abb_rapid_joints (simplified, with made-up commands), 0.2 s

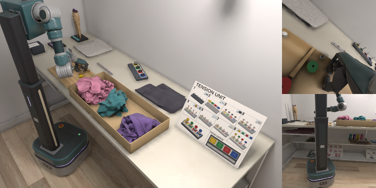R joints -17 21 -38 112 -30 -73 72, 319 -90 804, -1 0 -100, 92 -39 0, 22, tips 16 21 106, 17 73 107, 6 43 74, -10 40 66, -22 39 59. Torso joints 853. Base. Camera -909 -1329 1827, 70 39 -60, 49 -87 0
MoveAbsJ [-16.9,20.9,-38.5,112.4,-29.9,-72.6,71.8], v10, fine, tool0;
g_MoveTo 22.2;
Set_thumb [16.2,21.1,106.1];
Set_index [16.8,73.2,107.4];
Set_middle [6.3,43.4,73.8];
Set_ring [-9.8,40.2,65.6];
Set_little [-21.6,39.1,58.9];
Set_torso [852.9];
Set_base [0.0,0.0,0.0];

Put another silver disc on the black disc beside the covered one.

MoveAbsJ [-16.9,20.8,-38.5,112.0,-30.0,-72.2,72.0], v10, fine, tool0;
g_MoveTo 15.1;
Set_thumb [17.2,26.1,106.1];
Set_index [16.8,68.2,107.3];
Set_middle [6.3,43.7,73.6];
Set_ring [-9.9,40.2,65.5];
Set_little [-21.3,38.5,58.3];
Set_base [0.1,0.0,0.0];
